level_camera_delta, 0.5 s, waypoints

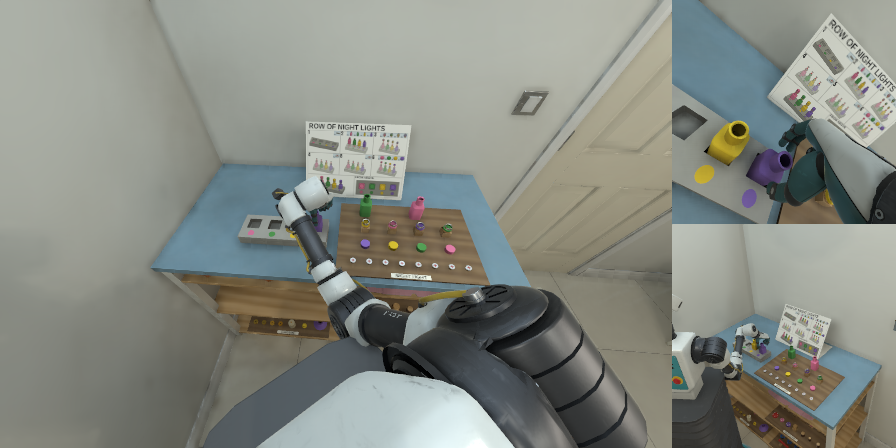R -67 579 541, 0 100 0, 7 0 100, 54, tips 15 12 125, 24 81 125, 6 81 125, -10 40 65, -21 39 58. Base. Head -32 49. Camera 680, 0 76 65, 100 0 0

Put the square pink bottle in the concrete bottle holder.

R607465523500500499501t500500500i500500500m500500500r500500501l500500502 B500500500
